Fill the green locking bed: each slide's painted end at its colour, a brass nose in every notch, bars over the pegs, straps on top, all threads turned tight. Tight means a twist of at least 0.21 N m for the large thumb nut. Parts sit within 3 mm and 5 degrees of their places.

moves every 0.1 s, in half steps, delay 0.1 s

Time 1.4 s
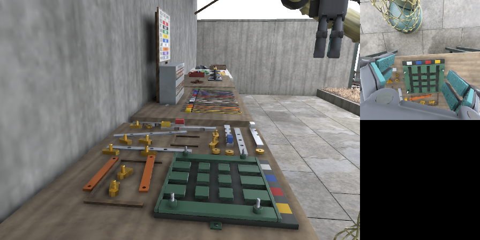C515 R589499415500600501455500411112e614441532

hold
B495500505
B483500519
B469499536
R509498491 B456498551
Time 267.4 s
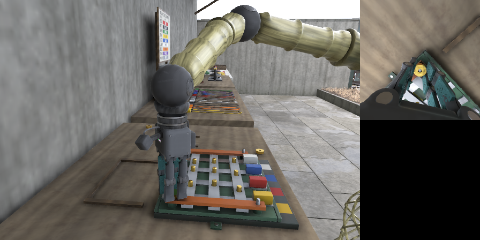C515 R497570383500600499471501596025e552473482

R498498500502608500500
R498498500502606500500
R500498500500596500500
R500498500500576500500
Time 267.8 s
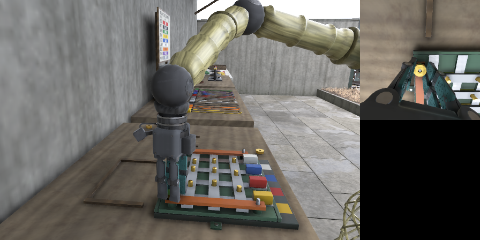C515 R496570383500600500549500587026e554468478

R500498500500556500500
R498498500500540500500
R498498500500528500500
hold
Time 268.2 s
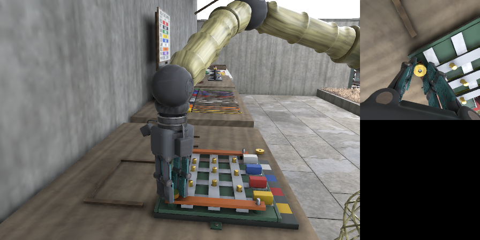C515 R496570383500600500581500559027e555465476

hold
R500498500500530500500
R500498500500550500500e509480483
R500498498500536500500
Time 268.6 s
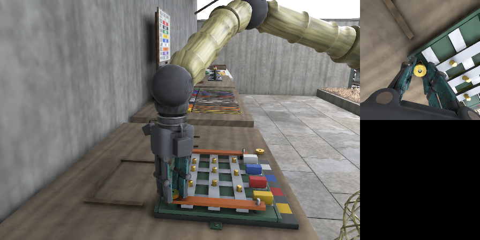C515 R496570383500600500587500549028e556464476

R498498500502514500500
hold
hold
R500498500500524502500
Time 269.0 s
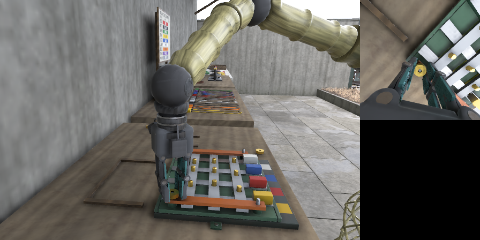C515 R496570383501600500594500534026e557462474

R500498500500546502500
R500498500500534500500
hold
hold
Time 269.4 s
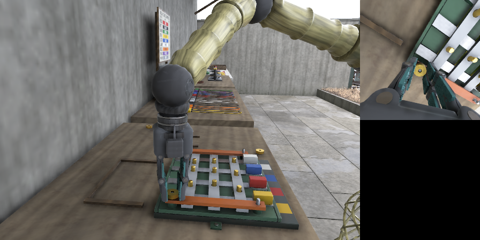C515 R496570383500600500599500513025e557460472

R500498500500526500500
R500498500500546500500
R500498500500536500500
hold
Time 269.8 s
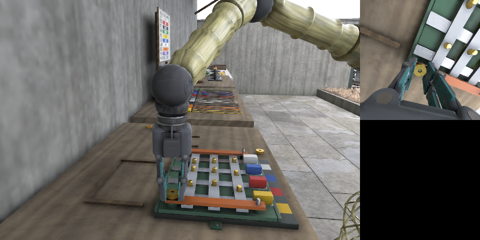C515 R496570383500600500600500496026e558459471

hold
R500498500500502500512
hold
hold
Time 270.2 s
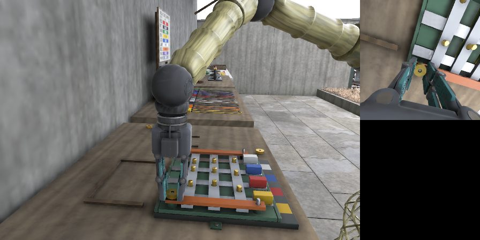C515 R496570383500600500600500490028e558458471

R500500500
R500498500
R507484507500498500500
R515468517500490500500
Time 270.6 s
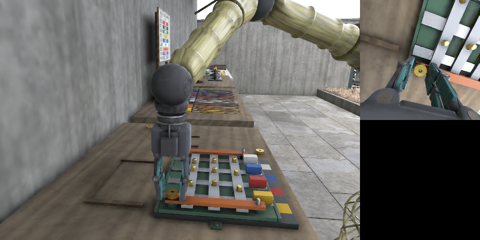C515 R496569383500600500599500490038e558458471

R534470541500464502500
R551484562500440500500
R558494571500428500500
R556498568502424500500
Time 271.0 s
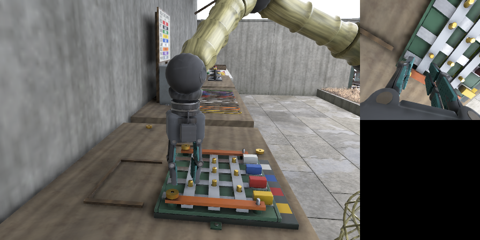C515 R505564393500600499598501521038e559451482

R553500560502424500500
R549500556502424498500
R545498557500422498500
R543500557500422498500
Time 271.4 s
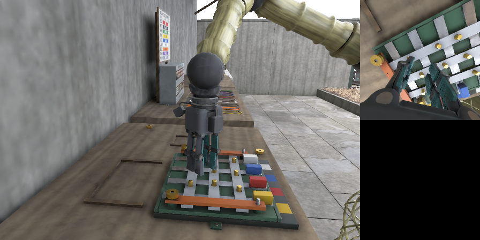C515 R516564406499600500570500572038e560448500

R542500553502424500500
R542500549502424500500
R542500549500424498500
R540500549500424498500
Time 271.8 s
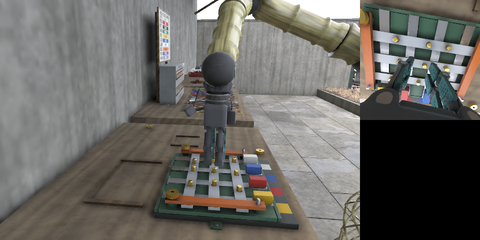C515 R526564418500600500518500598038e561449515

R540500549500424500500
R540500547500424500500
R540500547502424500500
R540500547502424500500
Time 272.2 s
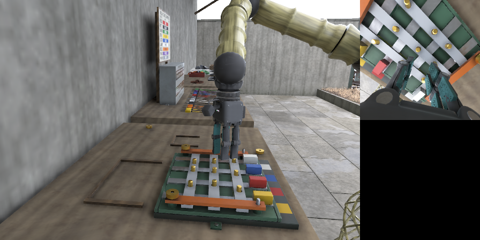C515 R535564428500600499462501592038e564452530

R540500547500424498500
R540500547500424498500
R540500549502424500500
R540498549502424500500
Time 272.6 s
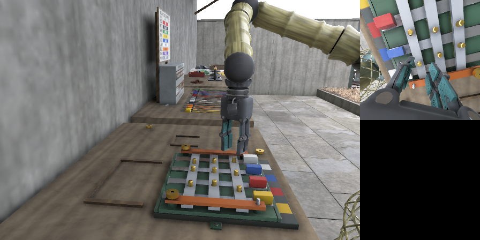C515 R543564439500600500417500556038e567454543

R542500549500424500500
R542500549500424500500
R544500553500424498500e527520558
R544500553502424498500e529520564
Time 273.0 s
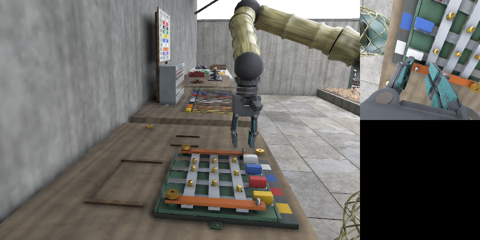C515 R552564450500600500400500502038e573456555

R547500556502424500500
R549500558500424500500
R551502562500424500500
R553506564502424500500
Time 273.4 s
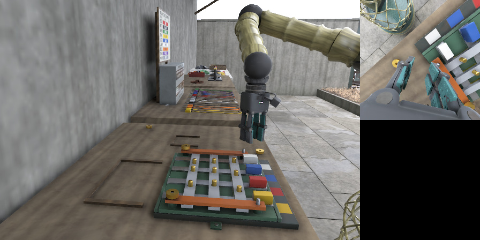C515 R563564462500600500415500447038e581460570

R553518562502432498500
R547530556500442498500
R529538536500466500500
R511540513e496528504
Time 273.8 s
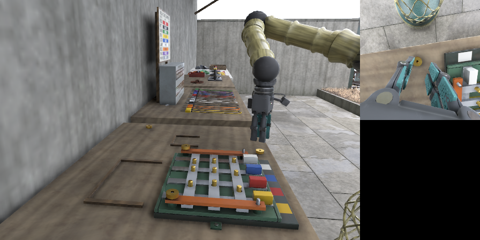C515 R574569475500600499449500414038e591465584

R502528500
hold
hold
hold
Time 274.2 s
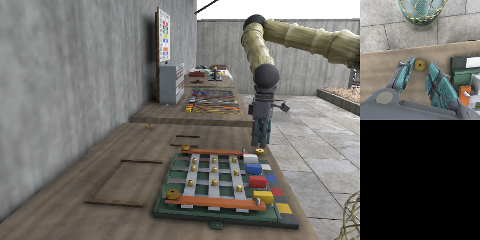C515 R574574476500600500450500413038e591469585

R502510498502500500504
R502520498
R502524498
R500522498
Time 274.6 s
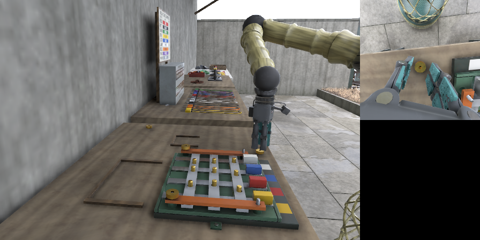C515 R575577476500600501450501413042e590469584

R500520500
R500516500
R502508498
R502504498
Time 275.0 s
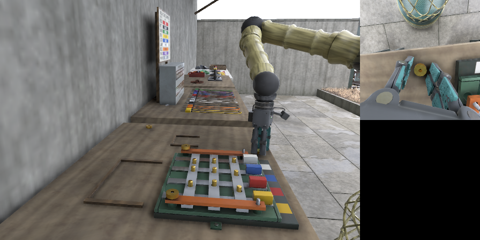C515 R575581476500600501450501413042e588471583

hold
hold
hold
R500500500500500500460
R500500500500500500460
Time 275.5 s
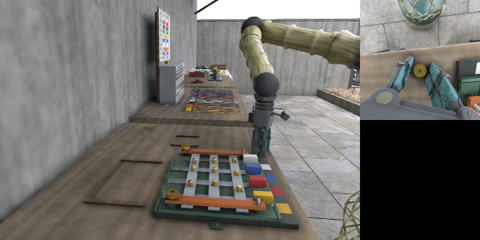C515 R575581475500600501450501413040e588472582

R500500500500500500460
hold
hold
hold
R500488498
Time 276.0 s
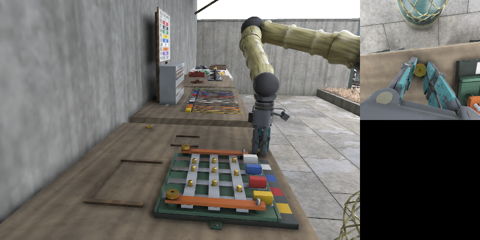C515 R575581476500600501450501413026e588472583

R500468498
R498448494500496500500
R491432487500490500500
R480432478500474500500e503466488
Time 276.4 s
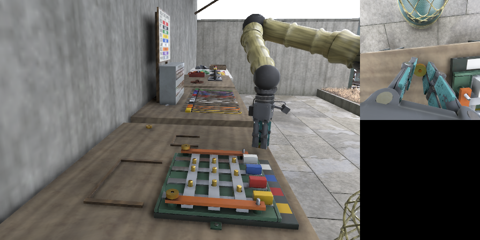C515 R574573475500600500452500412026e590468583

R473448468502450500500e488474479
R469468462502434500500e475484468
R467482463500430500500
R469492462500430500500
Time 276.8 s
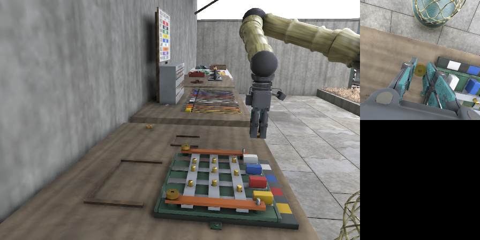C515 R568563468500600501490501401026e588462579

R471496464500428500500
R469498464500428500500
R467500463498430500500
R467500461498430500500e471512464
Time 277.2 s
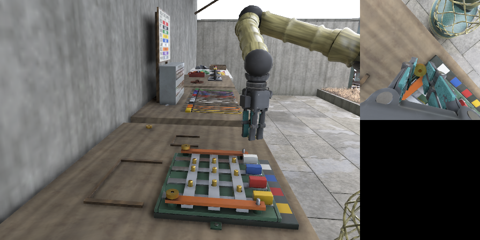C515 R561562460500600501542501409026e581461571

R465502459500430502500
R469508462500444502500
R480516474500466500500
R489516487498484500500
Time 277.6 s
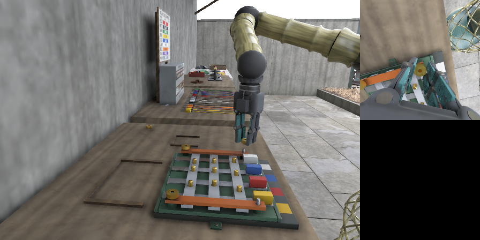C515 R554564452500600501578501437026e575463563

hold
R500502500
hold
hold
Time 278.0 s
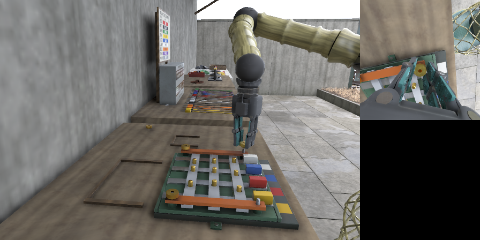C515 R553565451500600500580500440026e573464561

hold
R502502500502500500500
R500504500
R500508500
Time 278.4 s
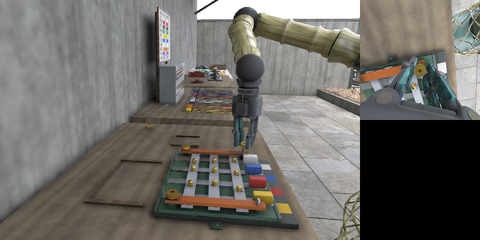C515 R553566451500600501580501440026e573464561

R500512500
R500512500
R500510500
hold
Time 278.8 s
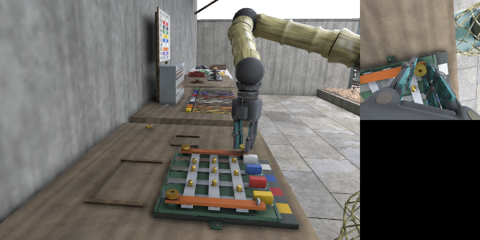C515 R553568451500600501580501440026e572465560

hold
R500500500
hold
R500500500500506500500
R500500500500542500500
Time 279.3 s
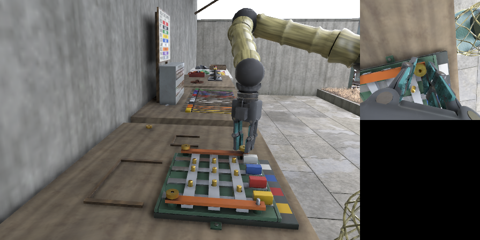C515 R553569451500600501580501440026e572465560

R500500500500580502500
R500500500500598502500e500496494
R500500500500604500500
R500500500500604500500
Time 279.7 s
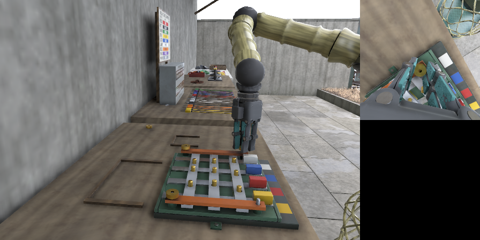C515 R553569451499600501542501409026e572464559

R500500500500604500500
R500500500500604502500
R500500500500604502500e502488496
R500500500500604500500
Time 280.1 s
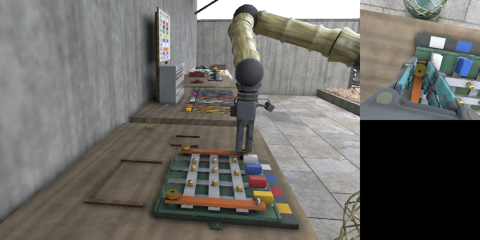C515 R553569451500600501465501406026e572461558

R500500500500604500500
R500500500500604502500e502488498
R500500500500606502500
R500500500500606502500
